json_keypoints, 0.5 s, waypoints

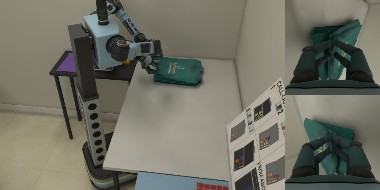R 417 40 86, 61 -39 -69, -58 37 -73, 0, tips 18 -11 129, 19 5 128, -19 9 129, -19 -8 129. L 525 210 86, 61 -39 -69, 58 -37 73, 1, tips 18 11 129, 19 -6 127, -19 -8 128, -19 10 130. Base. Camera -339 -1612 1270, 29 74 -61, 93 -38 -3
{"right": {"points": [343.9, 87.8, 168.4, 422.8, 36.7, 93.1, 411.2, 44.1, 78.6], "thumb": [18.3, -10.6, 128.8], "index": [18.6, 5.4, 127.7], "middle": [-18.6, 8.7, 128.7], "ring": [-18.6, -8.3, 128.5]}, "left": {"points": [452.1, 257.2, 168.3, 531.5, 205.9, 93.6, 519.2, 213.8, 78.2], "thumb": [18.0, 11.2, 129.3], "index": [18.6, -6.2, 127.4], "middle": [-18.6, -7.6, 128.4], "ring": [-18.6, 9.9, 129.7]}, "base": [0.0, 0.0, 0.000]}

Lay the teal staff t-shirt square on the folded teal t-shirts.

{"right": {"points": [333.6, 93.8, 157.6, 410.8, 44.1, 79.8, 398.9, 51.7, 65.6], "thumb": [18.8, 10.4, 117.5], "index": [18.6, -23.7, 106.7], "middle": [-18.6, -22.9, 106.7], "ring": [-18.6, 22.6, 106.5]}, "left": {"points": [442.0, 263.2, 157.7, 519.5, 213.2, 80.3, 507.4, 221.0, 65.7], "thumb": [18.5, -11.0, 117.2], "index": [18.6, 22.3, 107.2], "middle": [-18.6, 22.5, 106.7], "ring": [-18.6, -23.7, 105.8]}, "base": [0.0, 0.1, 0.000]}
